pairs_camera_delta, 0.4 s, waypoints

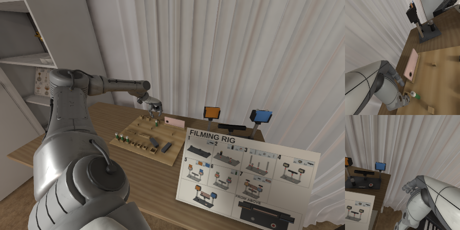R 532 109 317, -26 73 64, 56 -42 71, 104, tips 9 -10 133, 25 112 135, 7 113 135, -11 113 131. L -111 1 893, -2 82 57, -93 20 -31, 15, tips 15 -29 134, 16 -73 136, 7 -47 80, -11 -44 71. Base. Head 46 33. Camera 586, 0 -84 -55

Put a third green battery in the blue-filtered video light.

R: position x=+0 y=+0 z=+0 | L: position x=-1 y=+36 z=+16 rotation rx=-1.7 ry=+0.6 rz=-0.9 grip=+1 thumb thumb_x=+0 thumb_y=+0 thumb_z=+0 index index_x=+0 index_y=+0 index_z=-1 middle middle_x=+0 middle_y=+0 middle_z=+0 ring ring_x=+0 ring_y=+0 ring_z=+0 | base forward=+0 left=+0 turn_left=+0.0
